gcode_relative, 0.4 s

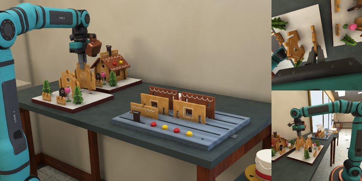R 519 303 144, 0 0 -100, 97 25 0, 7. Camera -232 -1210 474, 55 79 -27, 81 -58 -4

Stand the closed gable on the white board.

G91 G1 X0.5 Y-1.3 Z-0.2 A0.0 B0.0 C0.0 S8.0
